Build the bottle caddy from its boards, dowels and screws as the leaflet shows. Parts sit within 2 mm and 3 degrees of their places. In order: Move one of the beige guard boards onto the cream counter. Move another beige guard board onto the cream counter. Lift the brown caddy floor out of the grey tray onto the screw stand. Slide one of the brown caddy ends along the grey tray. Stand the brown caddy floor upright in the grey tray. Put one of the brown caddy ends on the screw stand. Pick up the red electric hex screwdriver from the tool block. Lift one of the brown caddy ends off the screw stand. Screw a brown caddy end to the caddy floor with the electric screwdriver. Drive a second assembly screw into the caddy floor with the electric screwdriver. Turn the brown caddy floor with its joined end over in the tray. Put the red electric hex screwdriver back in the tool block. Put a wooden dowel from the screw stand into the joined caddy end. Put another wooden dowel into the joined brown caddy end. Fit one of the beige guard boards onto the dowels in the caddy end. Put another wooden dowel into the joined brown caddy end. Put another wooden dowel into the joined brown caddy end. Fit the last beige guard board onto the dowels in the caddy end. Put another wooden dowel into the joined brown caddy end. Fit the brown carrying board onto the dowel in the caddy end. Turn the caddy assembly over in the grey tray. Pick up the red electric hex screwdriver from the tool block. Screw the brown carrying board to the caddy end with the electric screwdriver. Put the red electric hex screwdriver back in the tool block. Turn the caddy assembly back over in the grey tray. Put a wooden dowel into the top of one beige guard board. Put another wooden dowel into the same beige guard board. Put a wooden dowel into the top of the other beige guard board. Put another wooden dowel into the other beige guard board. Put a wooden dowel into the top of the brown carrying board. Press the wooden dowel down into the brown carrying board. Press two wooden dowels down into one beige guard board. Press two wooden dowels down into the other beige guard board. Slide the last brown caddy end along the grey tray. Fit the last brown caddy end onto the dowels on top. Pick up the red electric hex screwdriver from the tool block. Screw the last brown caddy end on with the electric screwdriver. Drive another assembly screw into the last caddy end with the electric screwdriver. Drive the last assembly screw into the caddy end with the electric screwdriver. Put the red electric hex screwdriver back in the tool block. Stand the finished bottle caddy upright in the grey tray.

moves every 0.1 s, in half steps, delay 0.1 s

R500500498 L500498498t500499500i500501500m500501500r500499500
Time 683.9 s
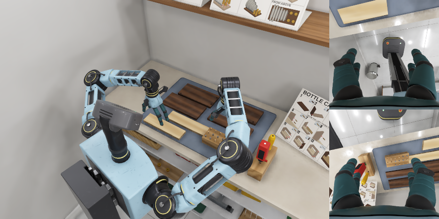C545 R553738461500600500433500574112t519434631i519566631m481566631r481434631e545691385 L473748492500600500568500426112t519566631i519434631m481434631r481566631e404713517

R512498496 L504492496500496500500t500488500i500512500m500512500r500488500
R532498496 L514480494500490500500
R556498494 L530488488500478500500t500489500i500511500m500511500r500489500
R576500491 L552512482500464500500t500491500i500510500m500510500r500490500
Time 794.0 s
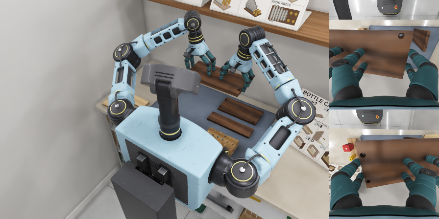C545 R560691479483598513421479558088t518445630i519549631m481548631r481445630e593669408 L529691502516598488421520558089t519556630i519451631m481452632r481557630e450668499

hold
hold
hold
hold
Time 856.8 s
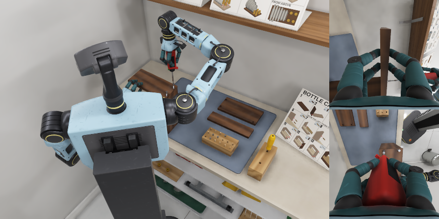C545 R496708541502600499439500421016t519484629i519516630m481518630r481482629e548671489 L449748550557496582505401492008t519513630i519488630m481488630r481512630e378750439

Ri504459471m503454461r503546461
Ri504459471m503454461r503546461
Ri504459471m503454461r503546461
Ri504459471m503454461r503546461
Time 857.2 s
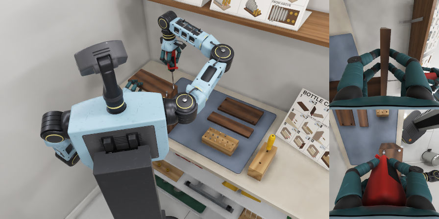C545 R496708541502600499439500421016t519484629i519516630m481518630r481482629e548671489 L449748550557496582505401491008t519513630i519488630m481488630r481512630e378750439

Ri504459471m503454461r503546461 Lm500542467r500456461
Ri504459471m503454461r503546461
Ri504459471m503454461r503546461
Ri504459471m503454461r503546461
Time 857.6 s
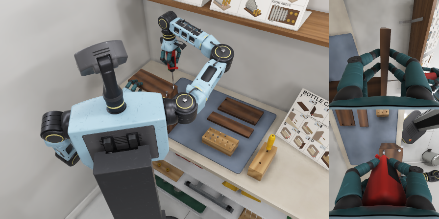C545 R496708541502600499439500421016t519484629i519516630m481518630r481482629e548671489 L449748550557496582505401491008t519513630i519488630m481488630r481512630e378750439

R498500496i504459471m503454461r503546461
R498502496i504459471m503454461r503546461
Ri504459471m503454461r503546461
R498504496i504459471m503454461r503546461
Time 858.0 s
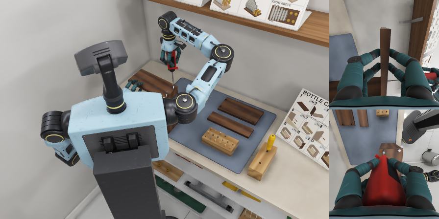C545 R496708541502600499439500421016t519484629i519516630m481518630r481482629e548671489 L449748550557496582505401491008t519513630i519488630m481488630r481512630e378750439

Ri504459471m503454461r503546461
R500506498i504459471m503454461r503546461
R500506498i504459471m503454461r503546461
R500508498i504459471m503454461r503546461
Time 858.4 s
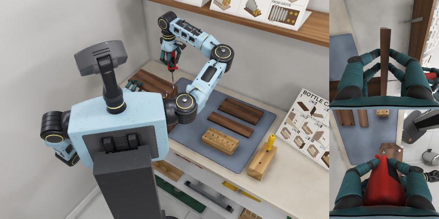C545 R496708541502600499439500421016t519484629i519516630m481518630r481482629e548671489 L449748550557496582505401491008t519513630i519488630m481488630r481512630e378750439

Ri504459471m503454461r503546461
R500508498i504459471m503454461r503546461
R500510498i504459471m503454461r503546461
Ri504459471m503454461r503546461
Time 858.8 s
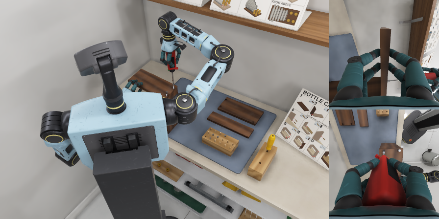C545 R496708541502600499439500420016t519484629i519516630m481518630r481482629e548671489 L449748550557496582505401491008t519513630i519488630m481488630r481512630e378750439

R500510496i504459471m503454461r503546461
Ri504459471m503454461r503546461
R500510498i504459471m503454461r503546461
R500510498t498528485i504459471m504454461r503546461
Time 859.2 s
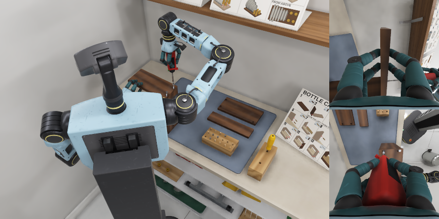C545 R496709541502600499440500420016t519484629i519516630m481518630r481482629e548672489 L449748550557496582505401491008t519513630i519488630m481488630r481512630e378750439

R500510498i504459471m504454461r503546461
R500512498i504459471m504454461r504546461
R500512498i504459471m504454461r504546461
R500512498i504459471m504454461r504545461
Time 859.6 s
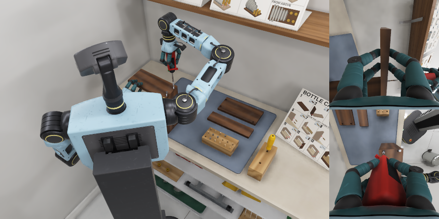C545 R496709541502600499440500420016t518484629i519516630m481519630r481482629e548672489 L448748550557496582505401491008t519513630i519488630m481488630r481512630e378750439

R500512498i504459471m503454461r504545461
R500514498i504459471m503454461r504545462 Li500543462m500543466r500456462
Ri504459471m503454461r504545462
R500514498i504459471m503454461r503545462
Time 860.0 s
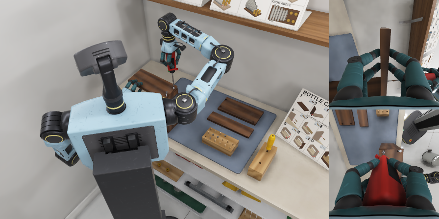C545 R496710541502600499440500420016t518484629i519516630m481519630r481482629e548672489 L448748550557496582505401491008t519513630i519488630m481488630r481512630e378750439

R502514500i504458471m503454461r503545462
R502514500i504458471m503453460r503545462
R502514500i504459471m503453460r503545462
R500514498i504459471m503454460r503545462
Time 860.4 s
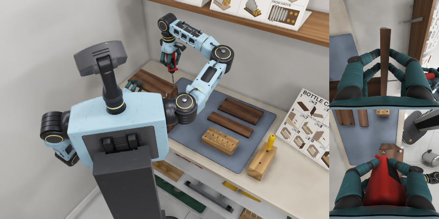C545 R496710541502600499440500420016t518484629i519516630m481519630r481482629e548672489 L448748550557496582505401491008t519513630i519488630m481488630r481512630e378750439

R500514498i504459471m503454461r503545462
R500516498i504459471m503454460r503545462
Ri504458471m503453460r503545462
R502516500i504458471m503453460r503545462
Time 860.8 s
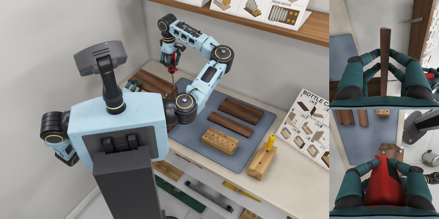C545 R496711541502600499440500420016t518484629i519516630m481519630r481482629e548672489 L448748550557496582505401491008t519513630i519488630m481488630r481512630e378750439

Ri504459471m503453460r503545462
R502516500i504459471m503453460r503545462
Ri504459471m503453460r503545462
R500516498i504459471m503453460r503545462
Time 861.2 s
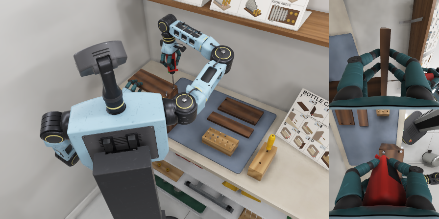C545 R496711541502600499440500420016t518484629i519516630m481519630r481482629e548673489 L448748550557496582505401491008t519513630i519488630m481488630r481512630e378750439

Ri504459471m503453460r503545462
Ri504459471m503453460r503545462
Ri504459471m503453460r503545462
Ri504459471m503453460r503545462
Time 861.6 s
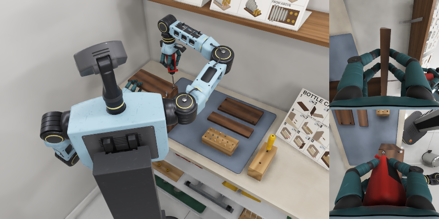C545 R496712541502600499441500420016t518484629i519516630m481519630r481482629e548673489 L448748550557496582505401491008t519513630i519488630m481488630r481513630e378750439

Ri504459471m503453460r503545462
Ri504459471m503453460r503545462
Ri504459471m503453460r503545462
Ri504459471m503453460r503545462
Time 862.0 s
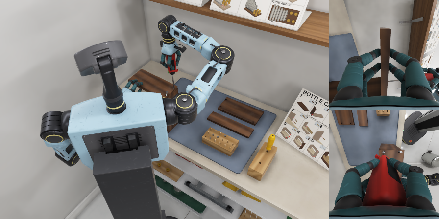C545 R496712541502600499441500419016t518484629i519516630m481519630r481482629e548673489 L449748551557496582505400492008t519513630i519488630m481488630r481513630e378750439

R500506498i504459471m503453460r503545462
Rt501530481i500457466m500454465r500545465
Li500542464m500541467
hold
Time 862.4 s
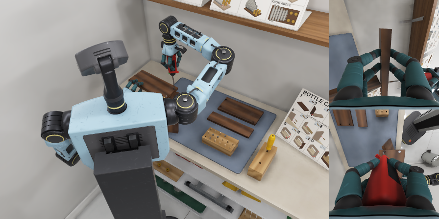C545 R497714541502600498439499421015t519485628i519516629m481519630r481482629e548674489 L449748551557496582505400492008t519513631i519489629m481488630r481513630e378750439

R498494492504502502500t498528483
hold
hold
hold
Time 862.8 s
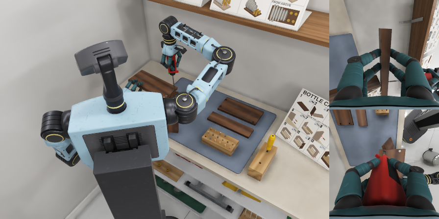C545 R497714541501600499438500421015t519485628i519516629m481519630r481482629e549674488 L449748550557496582505401492008t519513631i519489629m481488630r481513630e378750439

hold
hold
R496496496500500498500
hold
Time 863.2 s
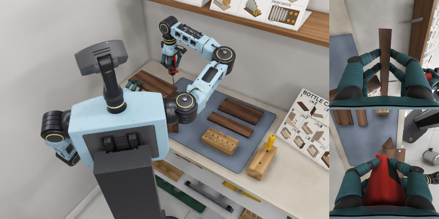C545 R496714542501600499438500421015t519485628i519516629m481519630r481482629e549674488 L449749551557496582505401492008t519513631i519489629m481488630r481513630e378750439

hold
hold
hold
Lt500469481
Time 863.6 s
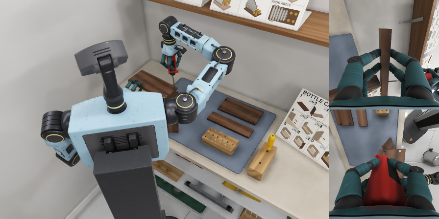C545 R496714541501600499438500421015t519485628i519516629m481519630r481482629e549674489 L449748551557496582505401492008t519513631i519489629m481488630r481513630e378750439

R498494496
R498482496
R498470494
R494462492t499527484i501456465m501454465r501545465
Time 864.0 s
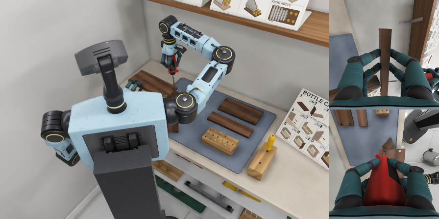C545 R497712541501600499438500421015t519485628i519516629m481519630r481482629e549673489 L449748551557496582506401492008t518513631i519489629m481488630r481513630e378750439

R490460490 L498496494
R482466484 L496498490
R474476476 L496498486500502496500
R468484470 L494500480500502494500
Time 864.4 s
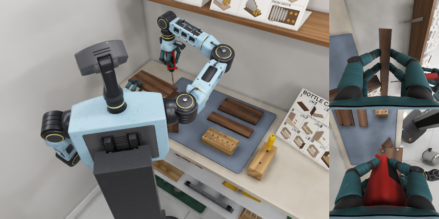C545 R495707540501600499438500421015t520485628i519516629m481518630r481482630e548671489 L449749550557496582505401492008t518513631i519489629m481488630r481513630e378750439

R466488468 L494500474
R466488468e492488502 L492502472502500494500
R466488470 L492502470502500492500
R466488468 L492502472
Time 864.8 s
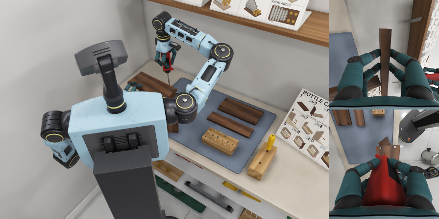C545 R490705536502600500438501421015t520485628i519516629m481518630r481482630e547670489 L448749547557495582503400491008t518513631i519489629m481488630r481513630e376750437

R466490470 L492502472500500492500
R466490470 L494504472500500492500i499542465r500455460
R466490468t498527485i501456464m501455465r501545465 L494506472
R466490468500500502500i501456464m501455465r501545465 L494504472502500494500e482496490
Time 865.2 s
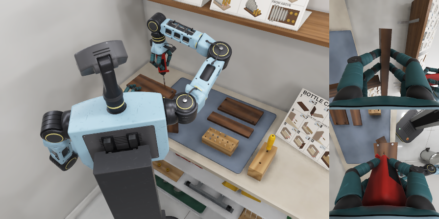C545 R484704531502600499438501421015t520485628i519516629m481518630r481482630e545669490 L447750542556492582499400491008t518513631i519489629m481488630r481513630e373750434

R466490468i501456464m501455465r501545465 L494504472502502492500e484496490
R468490470i501456464m501454465r501545465 L494504472e482496490
R470490470i501456464m501454465r501545465 L494506472500500492500e482496492
R474496474i501456464m501454465r501545465 L494506474500500492500e482496492
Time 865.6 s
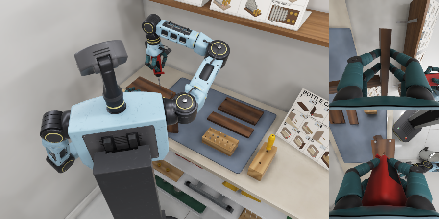C545 R479703526501600500438500421015t519485628i519516629m481519630r481482630e543668491 L446752538556490582496401491008t518513631i519489629m481488630r481513630e370750431

R480500480i501456464m501454465r501545465 L496506476e484496494
Ri501456464m501454465r501545465 L496504480
R494498492i501456464m502454465r502545465 L498502484502500496500
Ri502456464m502454465r502545465
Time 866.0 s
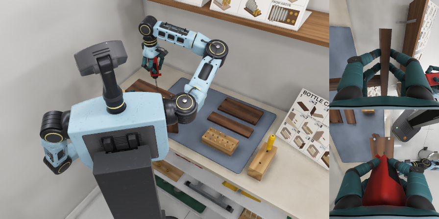C545 R476703524501600500438500421015t519485628i519516629m481519630r481482630e542667492 L445753535556489582494401491008t518513631i519489629m481488630r481513630e368749429

Ri502456464m502454465r502545466
Ri502456464m502454465r502545466
Ri502456464m502454465r502545466 Lt501469480i499542466r499456460
Ri502456464m502454465r502545465
